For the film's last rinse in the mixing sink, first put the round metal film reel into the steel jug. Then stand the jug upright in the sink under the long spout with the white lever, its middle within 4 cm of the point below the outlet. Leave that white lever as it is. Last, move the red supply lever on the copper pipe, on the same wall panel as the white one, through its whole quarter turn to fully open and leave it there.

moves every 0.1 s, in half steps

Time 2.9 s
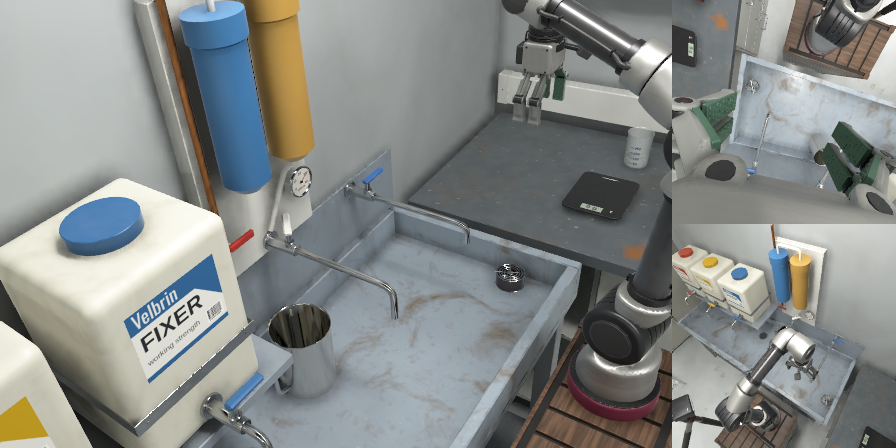C536 R580646536500600500441500419112

R503498496
R501518504500492498500
R502552514501480496500
R502580525501470494500
R503592529503464492500
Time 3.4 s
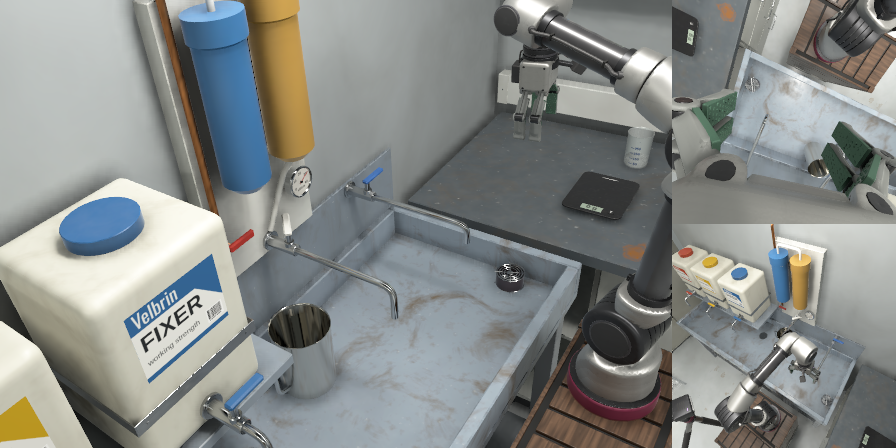C536 R580658540503600500455501411112

R503596531504462490500
R503598531503462492500
R503598533503462492500
R503598533503462492500
R501598533504462490500
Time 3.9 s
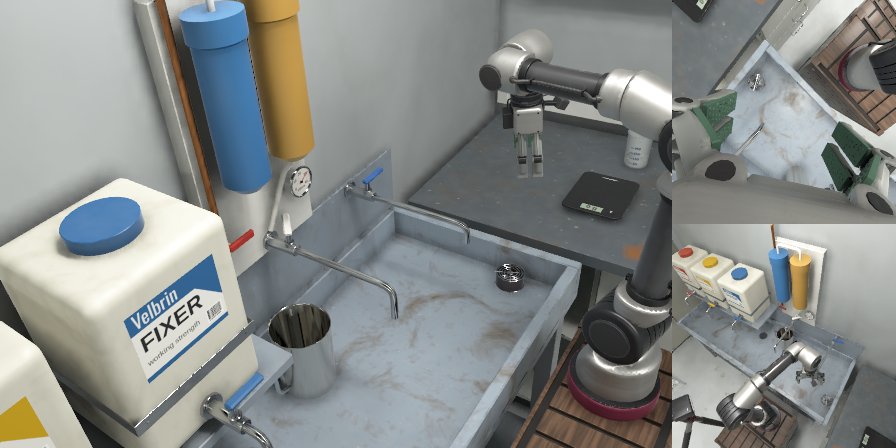C536 R580685549510599503488505401112

R501598531504462490500
R501598531503462492500
R503600531503462492500
R503600533503460492500
R501598533503460492500
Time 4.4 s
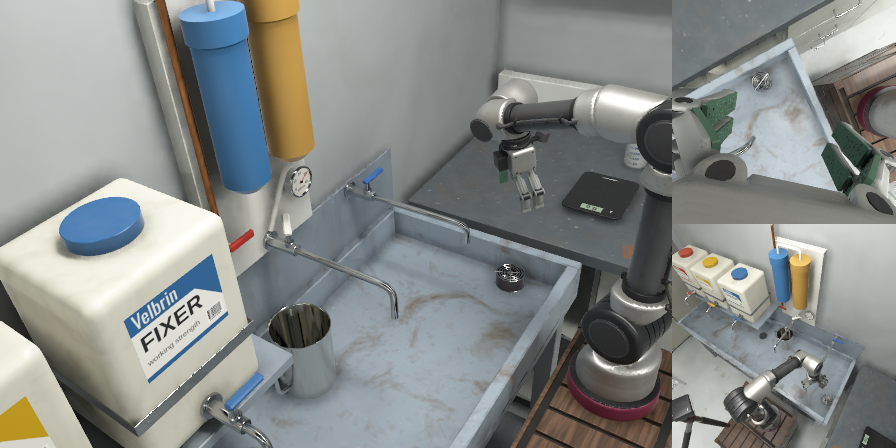C536 R581712558515598509523505403112

R501598533503462492500
R501598533503462492500
R501600533503462492500
R501598533505462493500
R501598533505462493500
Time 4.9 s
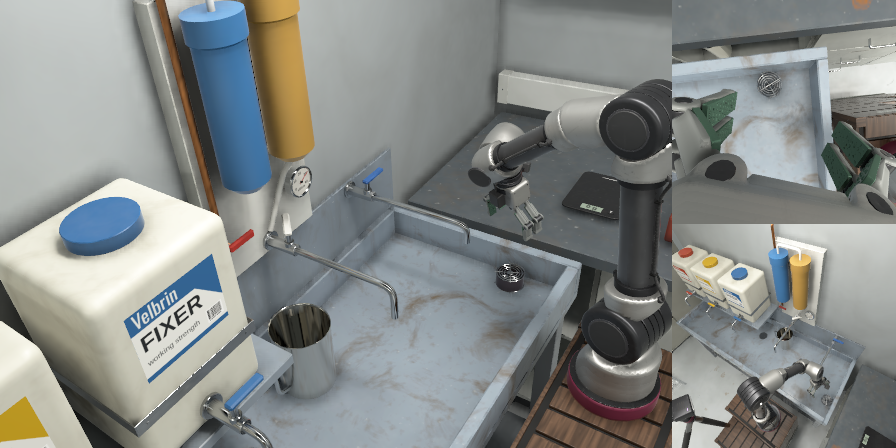C536 R581738567519597516554504416112

R501598533503460492500
R501598533503462492500
R501594531503464494500
R500580524503468494500
R501560518503474496500
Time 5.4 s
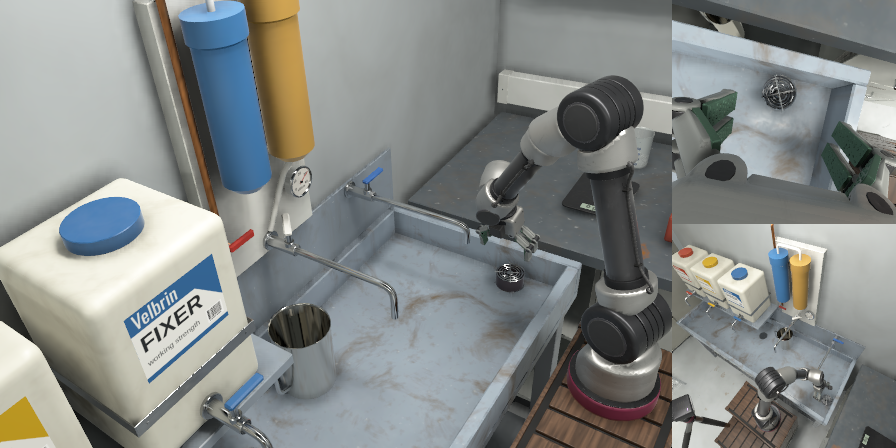C536 R581762575519595523577500437112

R500536512502484498500
R499516506502492500500
hold
R500498498
R500498498502500500500
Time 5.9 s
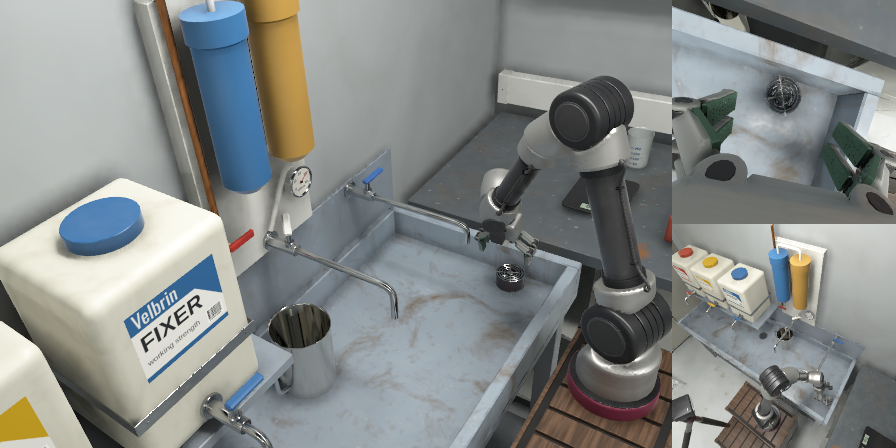C536 R581766576518595524581500441112

hold
hold
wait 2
R500494498
R501492496
hold
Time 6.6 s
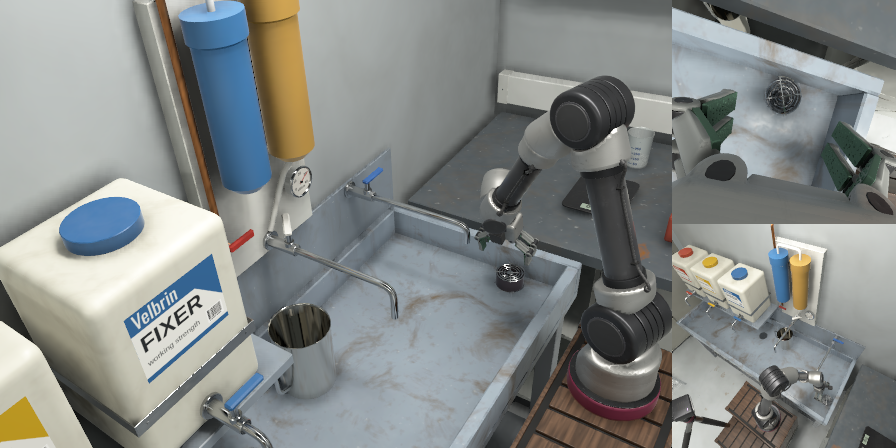C536 R581765576518595525581500441112

hold
R502504500500500500494
R507534509
R511564520
R514580525
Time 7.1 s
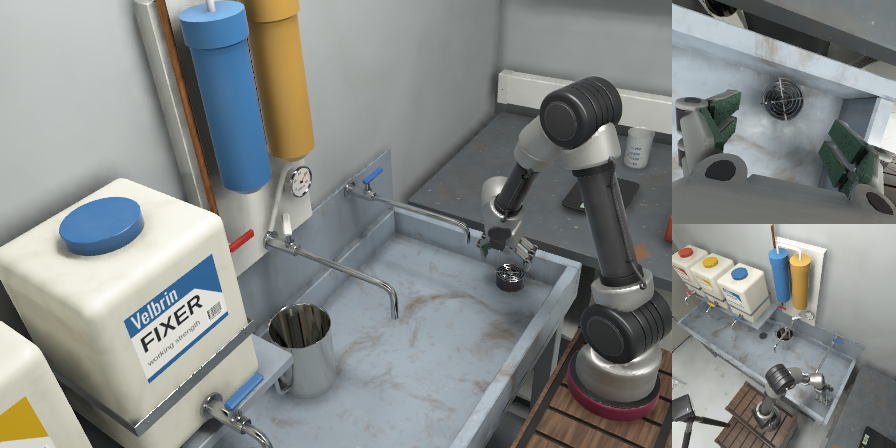C536 R582775579519595524580499441106

R512576524
R511566518
R510556514
R510550512
R508544511502498502500
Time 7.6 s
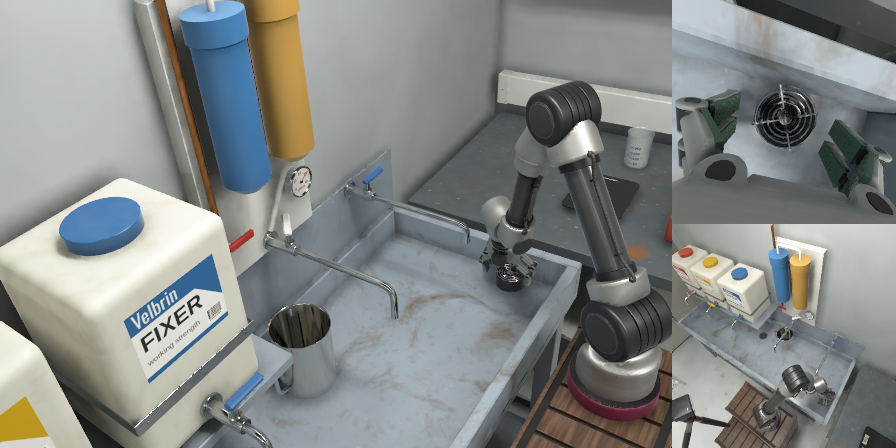C536 R585792584519595524580499441106

R505526505
hold
R500496498
hold
R500498498500500500460
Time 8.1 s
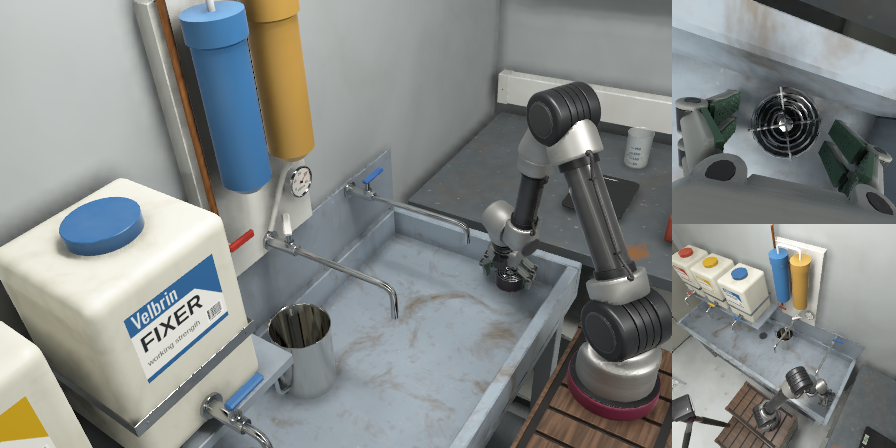C536 R585794585518595525581500441106

R500498498500500500460
R500496498500500500460
hold
R500496498502500500460
R500498498502500500490
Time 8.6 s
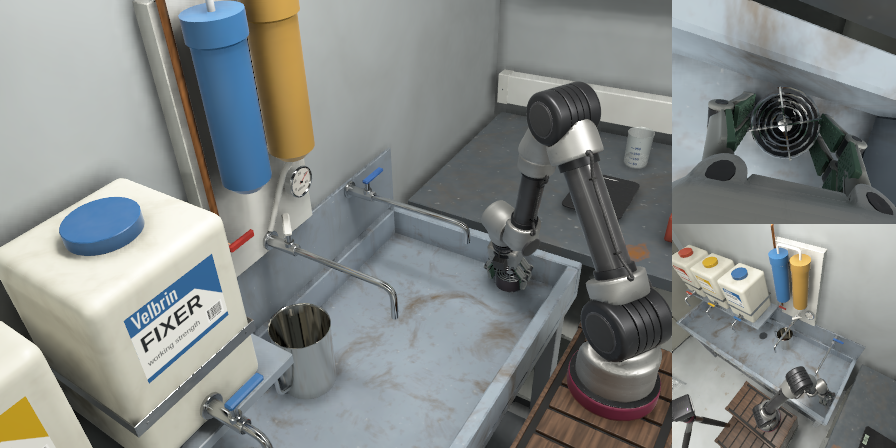C536 R585794585518595525581500441080

R500498498500500500490
R500498498500500500490
hold
hold
hold
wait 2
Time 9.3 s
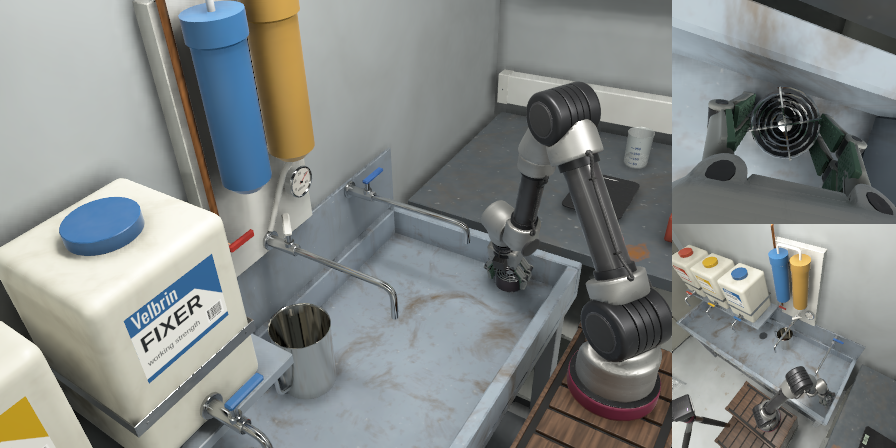C536 R585794585518595525581500441080

R495464491
R492432485
R492410476500502500500
R496406473500506500500
R503398466502508500500
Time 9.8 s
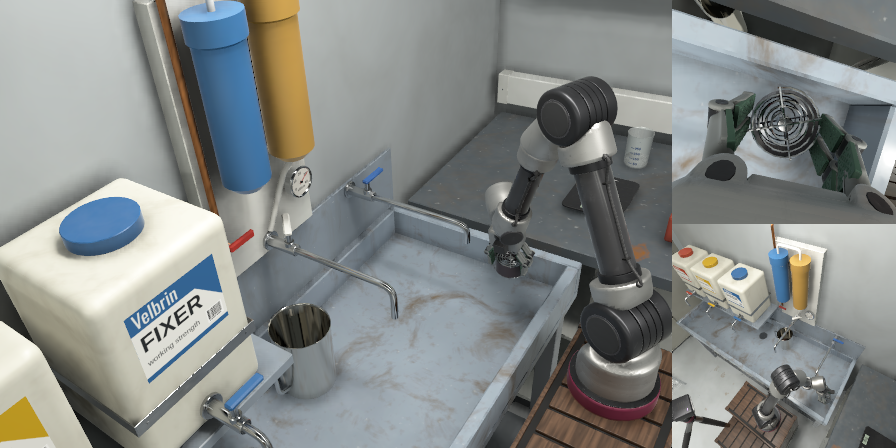C536 R584778581517595525580502440080

R510392461502510500500
R513388458502512502500
R511388457501514504500
R502390450501514504500
R492396440502514502500
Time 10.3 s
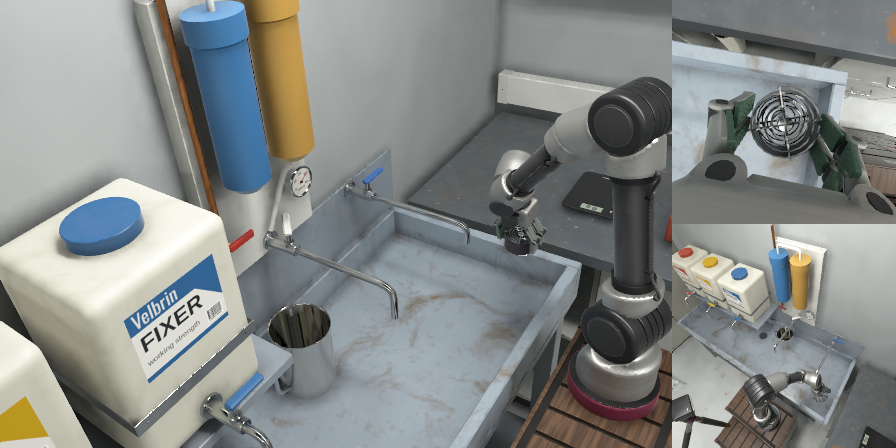C536 R586751571516595526573506432080

R475408427502516502500
R463424419504516503500
R447442412504514503500
R438456409504514503500
R432468408504514503500
